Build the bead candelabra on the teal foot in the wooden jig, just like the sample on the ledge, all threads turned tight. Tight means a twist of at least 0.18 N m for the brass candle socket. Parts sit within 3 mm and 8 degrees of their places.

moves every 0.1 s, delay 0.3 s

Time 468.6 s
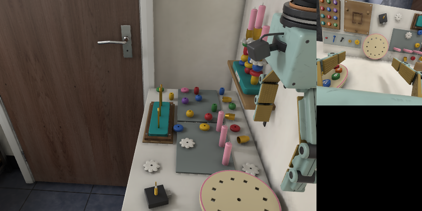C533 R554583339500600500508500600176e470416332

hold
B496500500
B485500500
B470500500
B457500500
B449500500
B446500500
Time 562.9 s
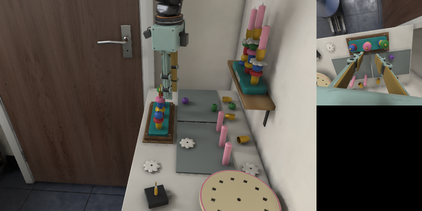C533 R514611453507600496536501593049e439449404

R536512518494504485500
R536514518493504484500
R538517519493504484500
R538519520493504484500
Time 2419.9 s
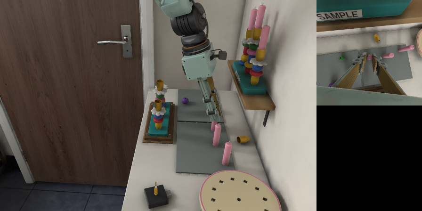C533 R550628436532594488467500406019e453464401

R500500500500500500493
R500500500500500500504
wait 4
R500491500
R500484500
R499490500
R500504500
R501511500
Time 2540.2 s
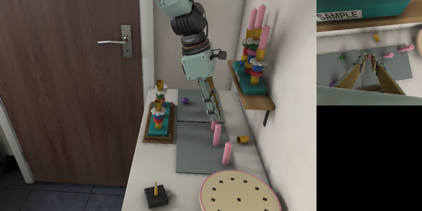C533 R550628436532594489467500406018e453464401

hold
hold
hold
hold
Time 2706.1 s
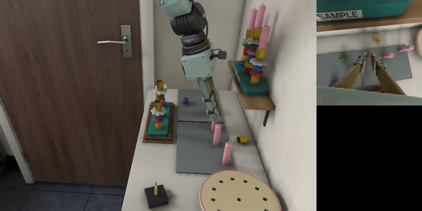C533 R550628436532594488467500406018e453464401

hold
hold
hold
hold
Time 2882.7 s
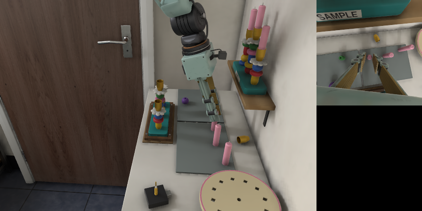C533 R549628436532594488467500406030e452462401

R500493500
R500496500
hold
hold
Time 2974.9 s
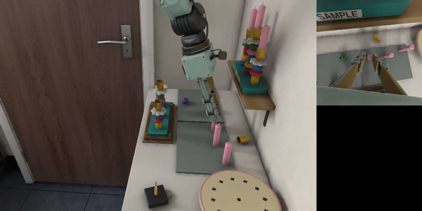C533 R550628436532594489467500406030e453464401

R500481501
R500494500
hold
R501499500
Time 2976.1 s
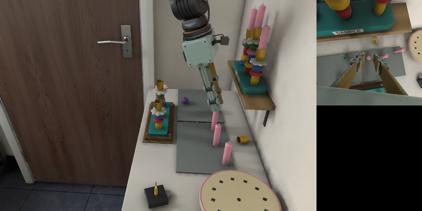C533 R549620436532594489467500406036e451460400

hold
hold
R499500500500500500478
hold
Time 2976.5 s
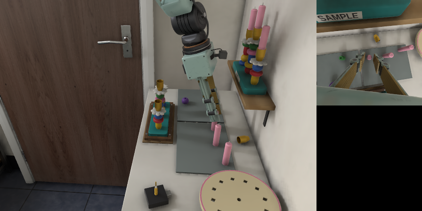C533 R550628436532594488467500406036e453464401

R500500500
hold
hold
hold
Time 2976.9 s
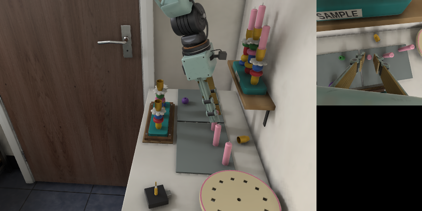C533 R550628436532594488467500406027e453464401

hold
R500500500500500500493
R500500500500500500504
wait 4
R500491500
R500484500
R499490500
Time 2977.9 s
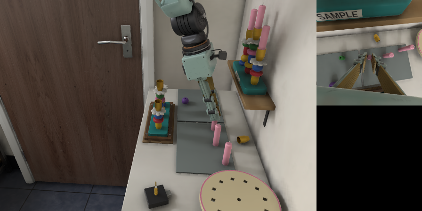C533 R550628436532594488467500406018e453464401

R500505500
R501512500
R500510500
R500506500
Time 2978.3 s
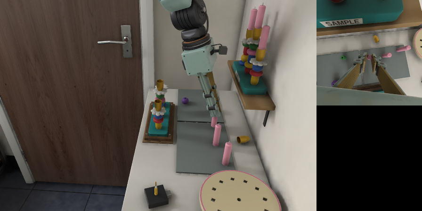C533 R549625436532594488467500406018e452462401

hold
hold
hold
R500500500500500500511
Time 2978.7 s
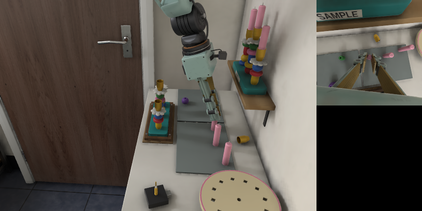C533 R550628436532594488467500406018e453464401

hold
hold
hold
hold
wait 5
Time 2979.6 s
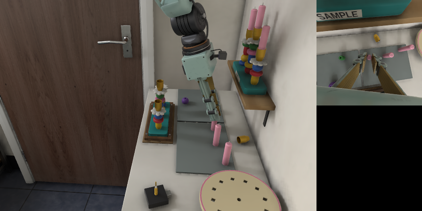C533 R550628436532594488467500406030e453464401

hold
hold
hold
hold
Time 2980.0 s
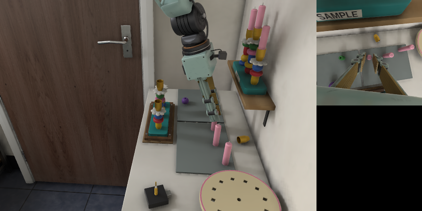C533 R550628436532594488467500406030e453464401

hold
hold
hold
hold
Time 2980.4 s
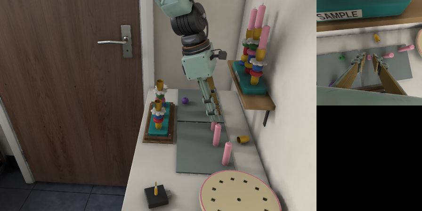C533 R550628436532594488467500406030e453464401

hold
R500483500
R500467500500500500506
R499466500
R500481500
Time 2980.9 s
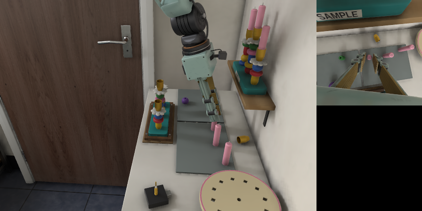C533 R550626436532594488467500406030e452463401

R500494499
hold
hold
hold
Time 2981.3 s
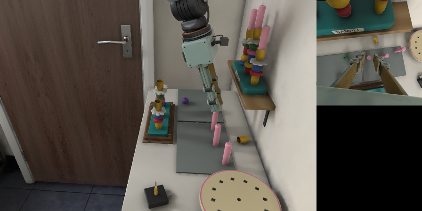C533 R549616436532594489467500406036e449457399

hold
hold
R500515501
R500529501
R501532501
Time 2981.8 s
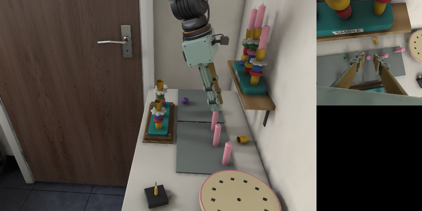C533 R549616436532594488467500406036e449457399

R500522500
R500510500
R499505500
hold
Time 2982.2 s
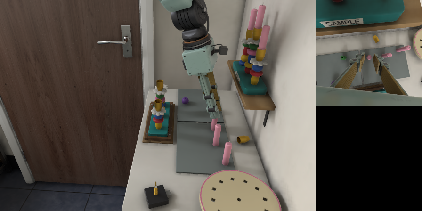C533 R550626436532594488467499406036e453464401

R500499500501500500478
R500500500
R500500500500500500500
hold
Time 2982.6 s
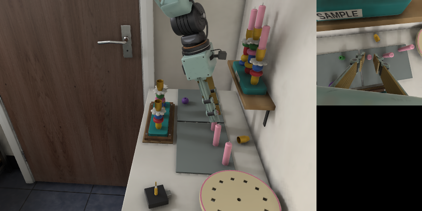C533 R549628436532594489467500406036e453464401

hold
hold
hold
hold
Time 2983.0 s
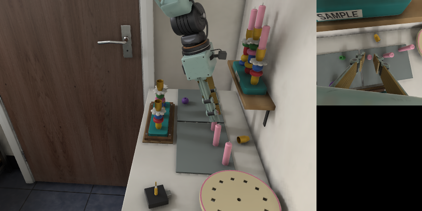C533 R549628436532594489467500406034e453464401

hold
R500500500500500500493
R500500500500500500504
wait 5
R500491500
R500484500
R499490499
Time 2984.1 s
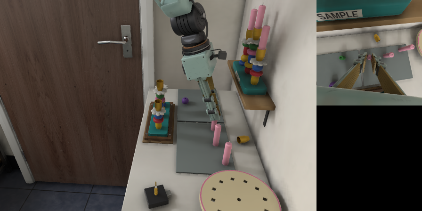C533 R549628436532594489467500406018e453464401

R500504499
R501512499
R501510500
R500506500
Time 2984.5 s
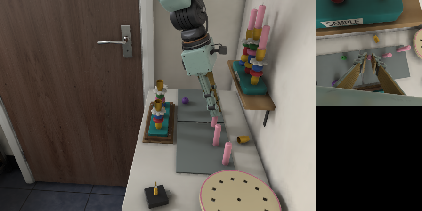C533 R549624436532594489467500406018e452462401

hold
hold
hold
R500501500500500500511
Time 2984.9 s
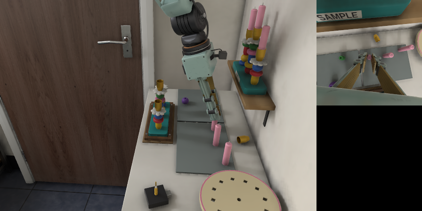C533 R549628436532594489467500406018e453464401

hold
hold
hold
hold
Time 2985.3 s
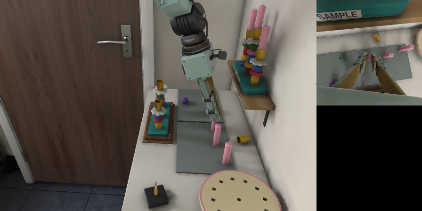C533 R549628436532594489467500406019e453464401

hold
hold
hold
hold
hold
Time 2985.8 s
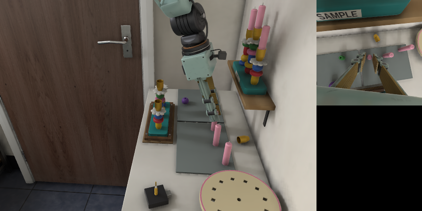C533 R549628436532594489467500406030e453464401

R500483500
R500467500500500500506
R499466500
R501481500
R501494500
hold
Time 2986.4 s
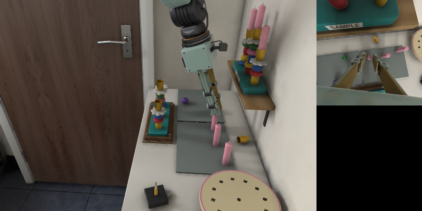C533 R549617436533594489467501406031e449457399

hold
hold
hold
hold
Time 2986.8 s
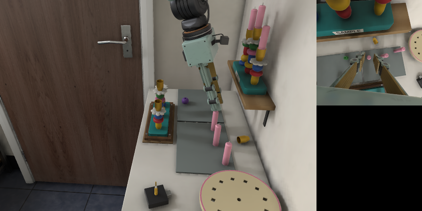C533 R549616436532594489467500406036e449456399

R500515500
R500529500
R501533500
R500522500
R500510500
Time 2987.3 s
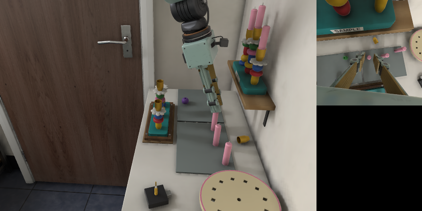C533 R550622436532594489467500406036e451460400

R499504500
hold
R500499500500500500478
hold
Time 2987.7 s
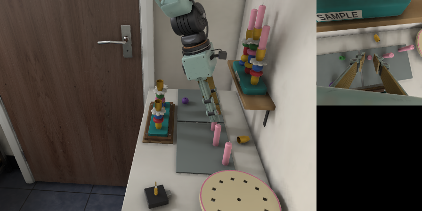C533 R550628436532594489467500406036e453464401

hold
hold
hold
hold
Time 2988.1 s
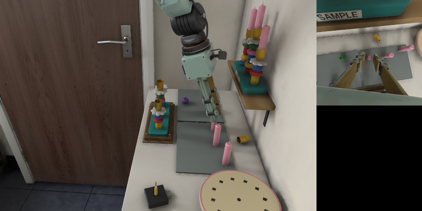C533 R550628436532594489467500406025e453464401

hold
R500500500500500500493
R500500500500500500504
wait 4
R500491500
R500484500
R499490500
R500504500
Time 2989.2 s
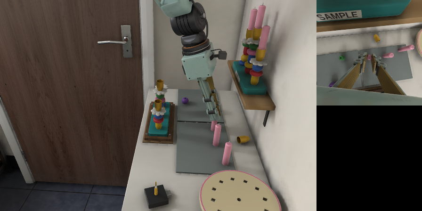C533 R550628436532594489467500406019e452463401

R501512500
R500510500
R500506500
hold
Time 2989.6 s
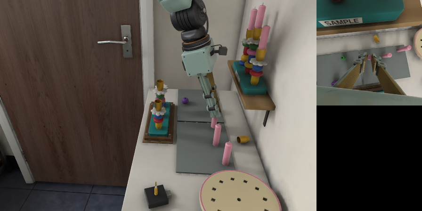C533 R550626436532594489467500406019e452463401

hold
R500500500500500500511
hold
hold
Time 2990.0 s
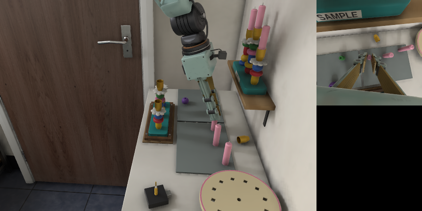C533 R550628436533594489467500406019e453464401

hold
hold
hold
hold
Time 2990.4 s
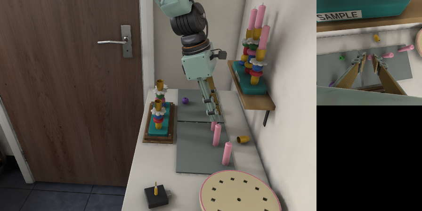C533 R550628436533594489467500406030e453464401

hold
hold
hold
hold
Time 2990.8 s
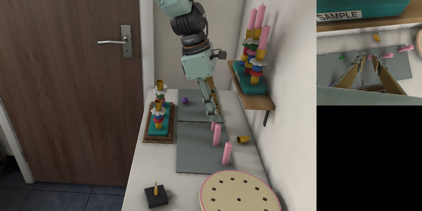C533 R550628436533594489467500406030e453464401

R500483500
R500468500500500500506
R499467500
R500481500500500501500
R500493500
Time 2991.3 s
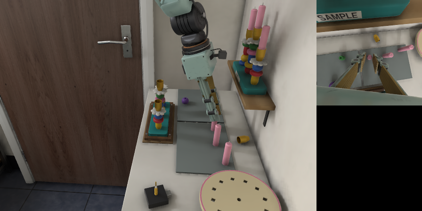C533 R550621436533594489467500406030e450459400

hold
hold
hold
hold
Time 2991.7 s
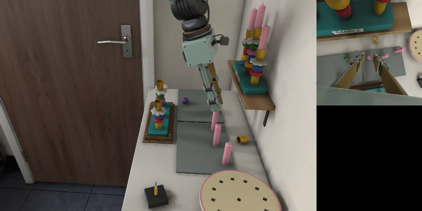C533 R549616436532594489467500406036e449456399

hold
R500515500
R500530500
R501533500
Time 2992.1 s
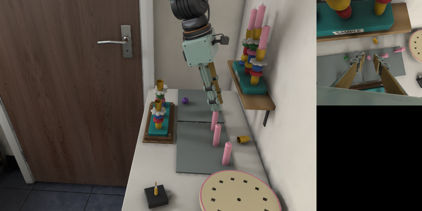C533 R549616436532594489467500406036e449457399

R500522499
R499509500
R499505500
hold
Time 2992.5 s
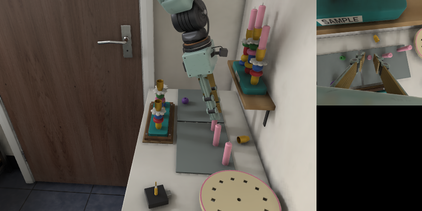C533 R550627436532594489467500406036e453463401

R500500500500500500478
hold
hold
hold
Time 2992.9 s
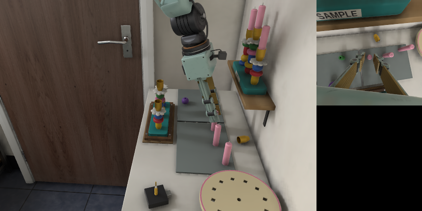C533 R549628436532594489467500406035e453464401

hold
hold
R500500500500500500493
R500500500500500500504
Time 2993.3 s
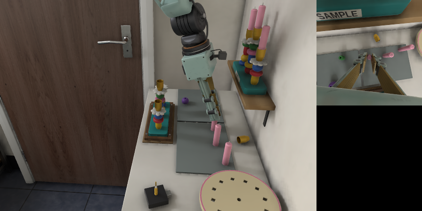C533 R549628436532594489467500406018e453464401

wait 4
R500491500
R500484500
R499489500
R500504500
R501512500
R501510500
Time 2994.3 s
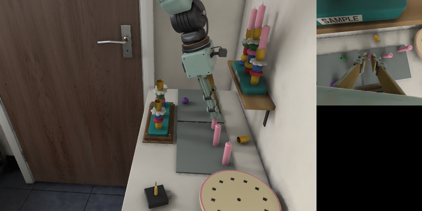C533 R549624436532594489467500406018e451461400

R500506500
hold
hold
hold
